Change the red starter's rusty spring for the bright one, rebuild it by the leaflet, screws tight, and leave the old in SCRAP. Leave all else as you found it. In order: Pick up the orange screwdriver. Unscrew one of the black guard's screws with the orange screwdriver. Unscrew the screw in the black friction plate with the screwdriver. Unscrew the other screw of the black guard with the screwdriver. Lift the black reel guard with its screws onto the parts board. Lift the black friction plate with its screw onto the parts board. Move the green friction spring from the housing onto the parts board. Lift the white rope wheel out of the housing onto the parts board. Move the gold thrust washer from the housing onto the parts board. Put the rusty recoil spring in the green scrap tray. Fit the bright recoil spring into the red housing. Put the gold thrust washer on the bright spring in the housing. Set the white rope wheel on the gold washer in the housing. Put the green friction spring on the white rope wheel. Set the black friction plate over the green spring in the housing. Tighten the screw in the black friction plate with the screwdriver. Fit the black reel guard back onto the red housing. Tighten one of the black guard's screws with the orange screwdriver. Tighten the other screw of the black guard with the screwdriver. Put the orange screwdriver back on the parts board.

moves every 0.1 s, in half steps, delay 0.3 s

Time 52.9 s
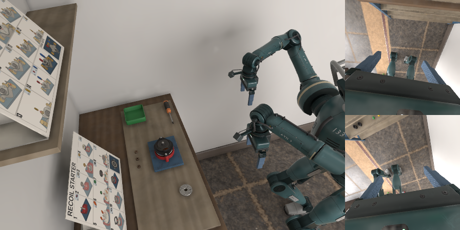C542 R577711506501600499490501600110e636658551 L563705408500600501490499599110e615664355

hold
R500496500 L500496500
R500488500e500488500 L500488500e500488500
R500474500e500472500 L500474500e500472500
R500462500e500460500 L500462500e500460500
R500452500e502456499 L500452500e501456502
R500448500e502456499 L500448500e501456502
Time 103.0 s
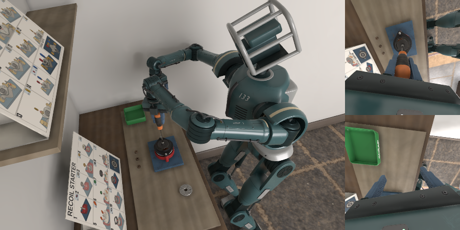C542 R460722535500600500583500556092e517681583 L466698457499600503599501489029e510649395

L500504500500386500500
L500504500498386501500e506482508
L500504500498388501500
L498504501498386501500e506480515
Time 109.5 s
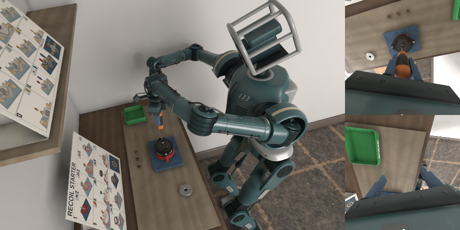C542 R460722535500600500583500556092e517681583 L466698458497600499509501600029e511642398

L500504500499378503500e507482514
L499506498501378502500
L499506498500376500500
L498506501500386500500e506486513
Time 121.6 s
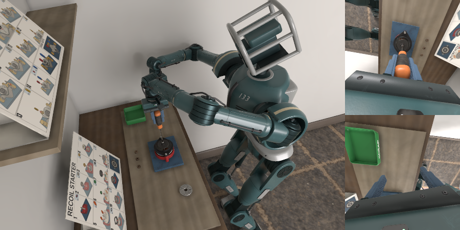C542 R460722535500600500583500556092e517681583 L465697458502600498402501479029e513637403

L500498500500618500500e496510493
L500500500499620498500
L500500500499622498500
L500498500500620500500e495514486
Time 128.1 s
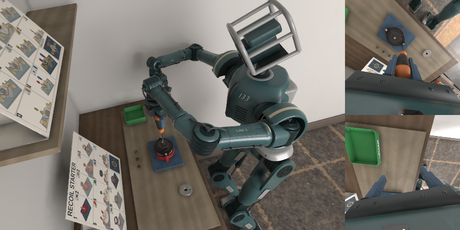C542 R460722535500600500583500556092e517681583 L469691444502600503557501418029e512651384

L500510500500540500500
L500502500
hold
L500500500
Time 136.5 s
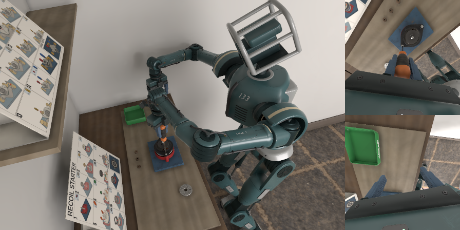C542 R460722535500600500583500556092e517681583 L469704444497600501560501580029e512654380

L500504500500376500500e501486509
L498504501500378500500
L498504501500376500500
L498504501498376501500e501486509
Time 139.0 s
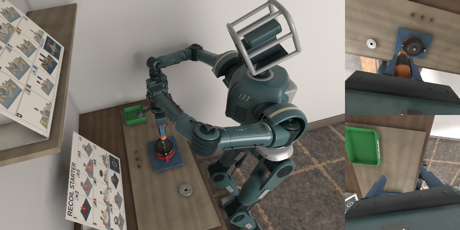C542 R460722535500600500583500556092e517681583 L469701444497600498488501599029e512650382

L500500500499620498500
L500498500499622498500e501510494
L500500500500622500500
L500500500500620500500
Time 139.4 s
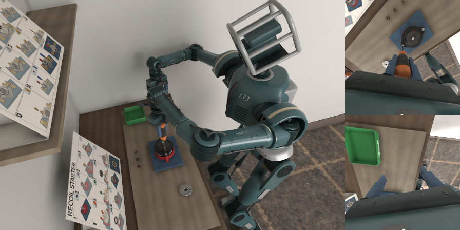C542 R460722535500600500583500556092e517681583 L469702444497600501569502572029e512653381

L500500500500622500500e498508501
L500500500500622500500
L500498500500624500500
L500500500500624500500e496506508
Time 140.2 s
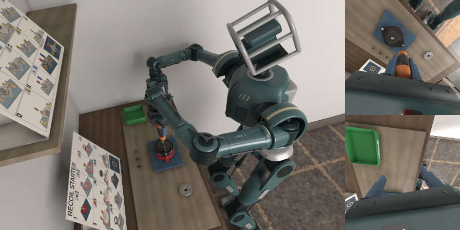C542 R460722535500600500583500556092e517681583 L469701443502600503557502418029e511658381

L500512500500504500500
L500510500500492500500
L500506500500452500500e502494496
L500506500500406500500
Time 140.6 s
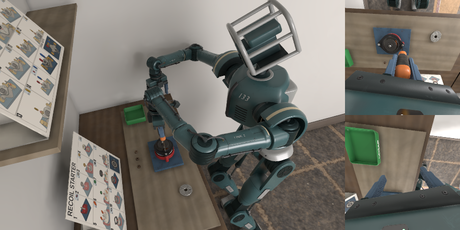C542 R460722535500600500583500556092e517681583 L469703443503600502507502400029e510660382

L500504500500382500500
L500504500500378500500
L500504500500376500500e504490492
L500504500500376500500
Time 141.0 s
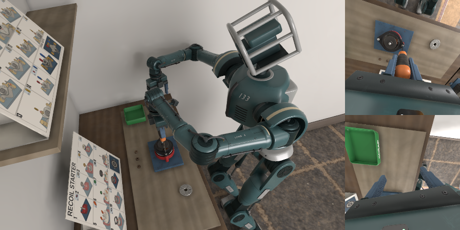C542 R460722535500600500583500556092e517681583 L469703443502600503539502408029e511659381

L500504500500376500500
L500504500500376500500e502490499
L500504500500376500500
L500504500500376500500
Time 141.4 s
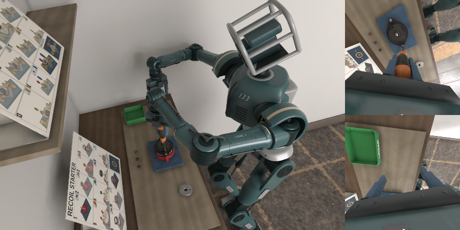C542 R460722535500600500583500556092e517681583 L469703443500600503596501471029e511658380

L498504501500378500500e500486507
L498504501500378500500
L498504501500376500500
L500504500500376500500e500488507
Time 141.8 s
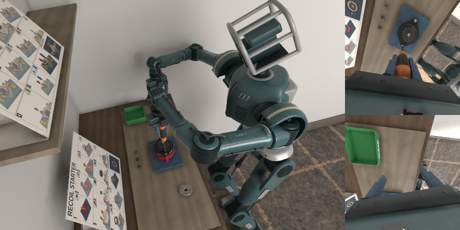C542 R460722535500600500583500556092e517681583 L469703444497600502583501556029e512656380

L500504500500376500500
L500504500500376500500
L498504501500378500500e501486509
L498506501500376500500
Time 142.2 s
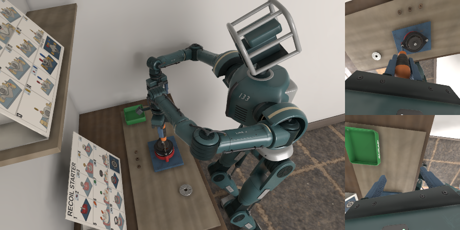C542 R460722535500600500583500556092e517681583 L469703444497600499509501600029e512653382

L500506500500376500500
L500506500500376500500e502488506
L499506498500376500500
L500506500500386500500
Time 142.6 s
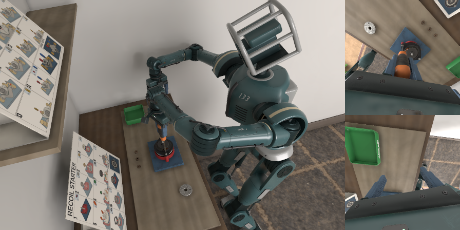C542 R460722535500600500583500556092e517681583 L469703444499600497429501570029e512650384

L500506500500426500500
L498506501500470500500
hold
hold
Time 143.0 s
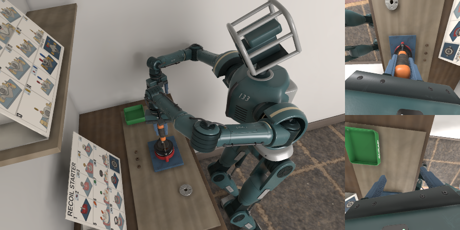C542 R460722535500600500583500556092e517681583 L469703444502600498400502491029e512648385

L500496500
L500488500501508502500
L500486500500548500500e502494499
L500492500500594500500
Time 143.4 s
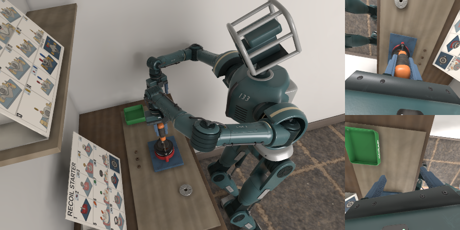C542 R460722535500600500583500556092e517681583 L469703444502600498402502478029e512647385

L501498502500616500500
L502500499500622500500e498510494
L500498500500620500500
L500498500500620500500
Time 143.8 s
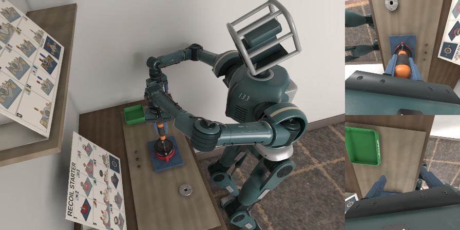C542 R460722535500600500583500556092e517681583 L469701444501600497400501501029e512647385

L502500499499622498500e500512493
L502500499499622498500
L500500500500622500500
L500500500500622500500e500512490
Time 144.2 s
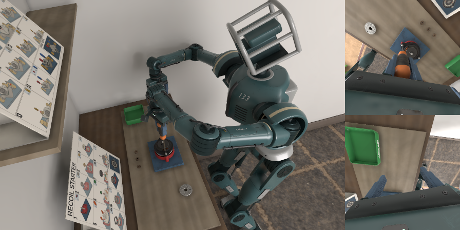C542 R460722535500600500583500556092e517681583 L469701444498600498446501584029e512650383

L502500499500622500500
L500498500500624500500
L500500500499620498500e501510494
L500500500499620498500
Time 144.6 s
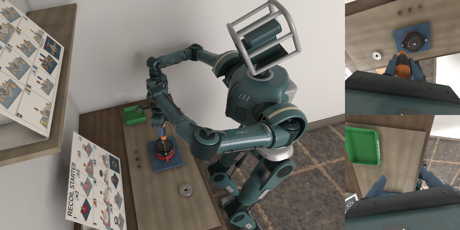C542 R460722535500600500583500556092e517681583 L469701444497600500531501595029e512653381

L500500500500622500500
L500500500500622500500
L499500498500622500500e498508501
L500500500500622500500
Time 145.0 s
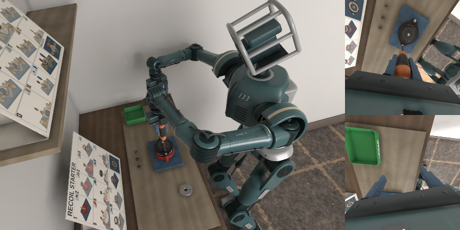C542 R460722535500600500583500556092e517681583 L469701444498600502593501536029e512655380

L500500500500624500500
L500500500500624500500e497504507
L500498500500622500500
L500500500500612500500
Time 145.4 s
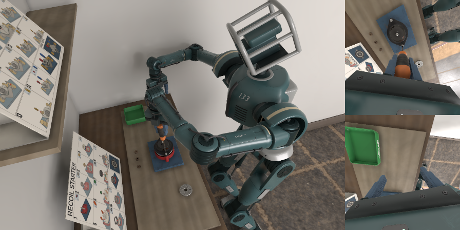C542 R460722535500600500583500556092e517681583 L469701443501600503587501451029e511658381

L500506500500572500500
L500512500500530500500
L500512500
L500510500500492500500
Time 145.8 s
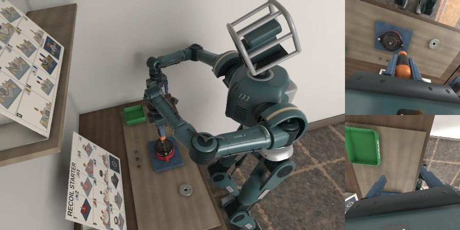C542 R460722535500600500583500556092e517681583 L469701443503600502528501404029e510659382

L500506500500450500500e501496497
L500506500500406500500
L500504500500382500500
L500504500500376500500e504492492
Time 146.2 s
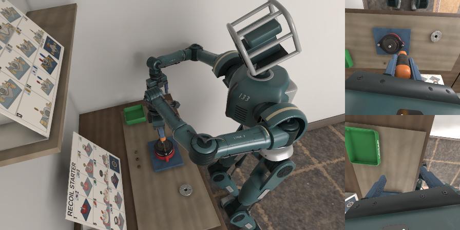C542 R460722535500600500583500556092e517681583 L469703443503600502506501400029e510661382

L500504500500376500500
L500504500500376500500
L500506500501378502500
L500506500501378502500e502490496
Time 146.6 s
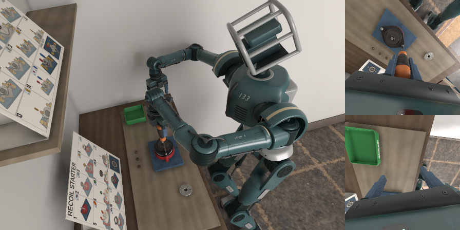C542 R460722535500600500583500556092e517681583 L469703443501600503574501433029e511659381

L500506500500376500500
L498506501500378500500
L498506501500378500500e501490504
L498506501500378500500
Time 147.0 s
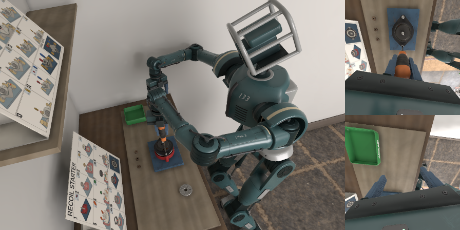C542 R460722535500600500583500556092e517681583 L469703443498600503599501515029e511658380

L498506501501376502500
L500506500501376502500e500484507
L497506499501376502500
L497506499500376500500
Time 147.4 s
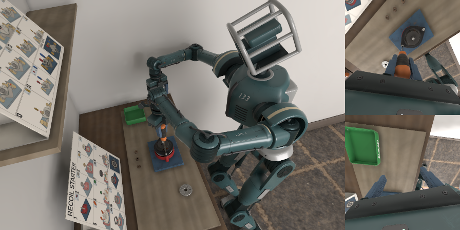C542 R460722535500600500583500556092e517681583 L469703444497600500551501586029e511655381

L498506501500376500500
L498506501500376500500e502488506
L499506498501378502500
L499506498501378502500
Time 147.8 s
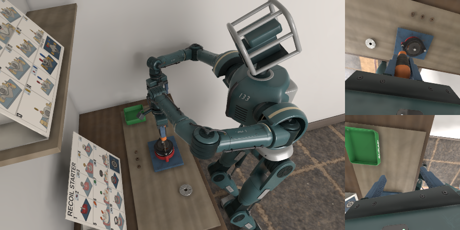C542 R460722535500600500583500556092e517681583 L469703444498600498466501594029e511653383

L497506499500378500500e502490503
L498506501500384500500
L498506501498426501500
hold
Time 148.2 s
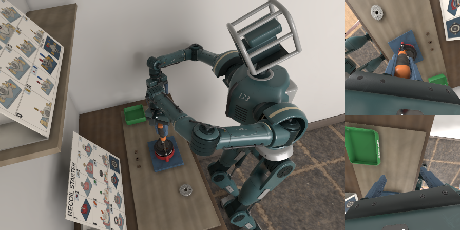C542 R460722535500600500583500556092e517681583 L469703444500600497406501533029e512650384

L499506498500494500500
hold
hold
L500496500
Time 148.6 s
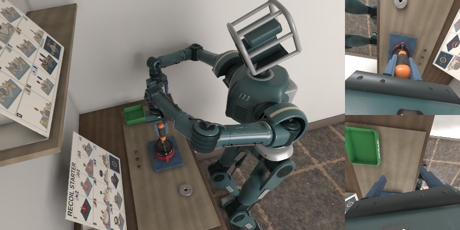C542 R460722535500600500583500556092e517681583 L469703444502600497402501479029e512649385

L500490500500508500500
L500486500500546500500
L500492500500588500500e501502497
L500498500500608500500e499506496
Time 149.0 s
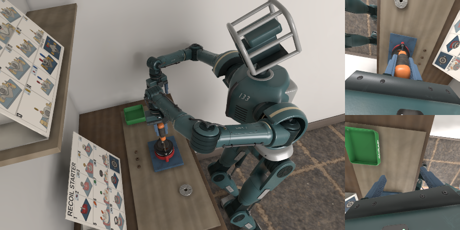C542 R460722535500600500583500556092e517681583 L469703444502600497402502478029e512649385

L500498500500610500500
L500500500500614500500
L500500500500614500500e500510493
L502500499499612498500
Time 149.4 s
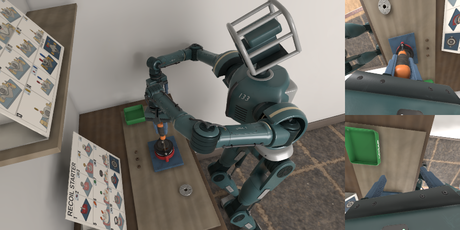C542 R460722535500600500583500556092e517681583 L469701444500600497405501530029e512649384

L503498501499612498500
L501500502499614498500e502510492
L500500500500614500500
L500498500500614500500
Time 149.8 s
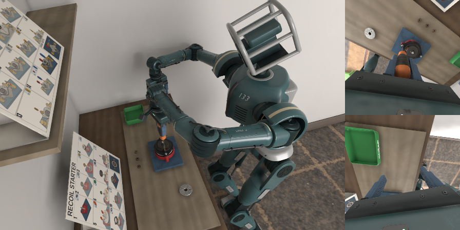C542 R460722535500600500583500556092e517681583 L469701444498600498448501585029e512652383

L502500499500614500500e500510493
L501500497499614498500
L499500498499614498500
L500500500500614500500
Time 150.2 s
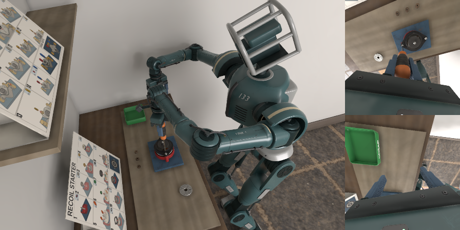C542 R460722535500600500583500556092e517681583 L469701444497600500528501596029e512654381

L500502500500606500500e501504497
L500506500500568500500
L500510500500526500500
L500512500
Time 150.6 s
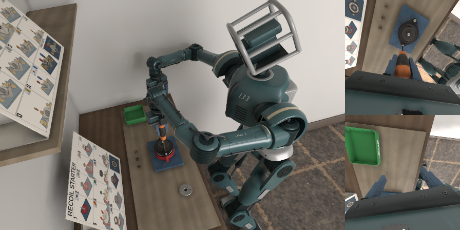C542 R460722535500600500583500556092e517681583 L469701444498600502593501536029e511657380

L500510500500494500500
L500506500500456500500
L500506500500416500500
L500506500500398500500
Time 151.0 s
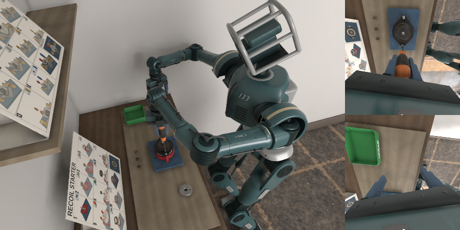C542 R460722535500600500583500556092e517681583 L469703443499600503600501506029e511658380

L500506500500392500500e501490502
L499506503500392500500
L498506501500390500500
L498506501500390500500
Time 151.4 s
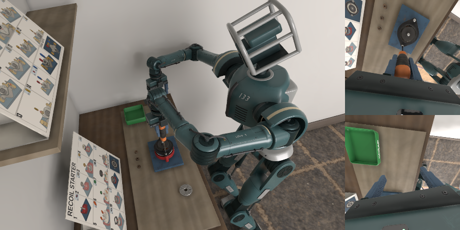C542 R460722535500600500583500556092e517681583 L469703443498600502590501544029e511657380

L500506500500390500500e502486503
L500506500500392500500
L500506500500390500500
L498506501500390500500
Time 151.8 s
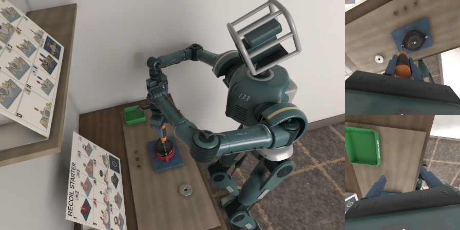C542 R460722535500600500583500556092e517681583 L469703444497600500533501594029e511655381

L498506501500390500500
L498506501500390500500e500490507
L500506500499392503500
L499506498499392503500
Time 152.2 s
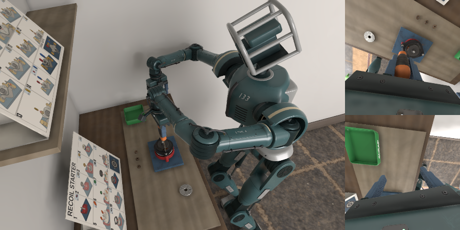C542 R460722535500600500583500556092e517681583 L469703444498600498457501590029e511653383

L499506498500398500500e501494502
L497506499500432500500
L500506500500472500500
hold
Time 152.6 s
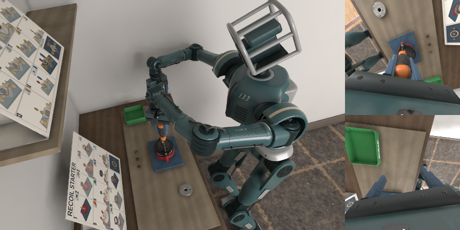C542 R460722535500600500583500556092e517681583 L469703444500600497403501526029e511651384

hold
R503502464500494500500 L500492500
R504506427500488500500 L499472498
R505508400500484500500 L505442489
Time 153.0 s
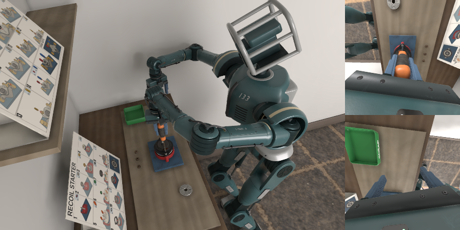C542 R460722535500600500583500556092e517681583 L469703444501600497400501496029e512650384

R506508392500484500500e439524445 L518428476
R509508385500482500500e437508443 L536446449
R507506389500482500500e440498439 L552480426e540484420
R508508386500482500500e438494433 L560498411e548494407
